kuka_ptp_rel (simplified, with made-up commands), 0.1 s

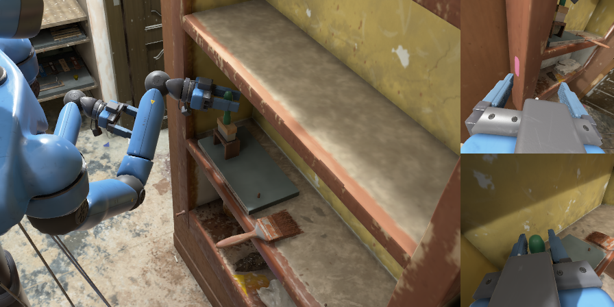R joints -47 42 87 -76 -88 50, 632 66 1376, 83 -52 -17, -53 -85 1, 44. L joints 55 -5 119 80 -102 -69, 417 326 1163, 72 -65 -24, -67 -75 0, 94. Torso joints 826. Base. Camera 54 -920 2235, 37 63 -68, 88 -47 4

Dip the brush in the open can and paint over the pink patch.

R: PTP_REL {A1 0.06, A2 -0.64, A3 1.44, A4 1.21, A5 0.79, A6 -1.14}
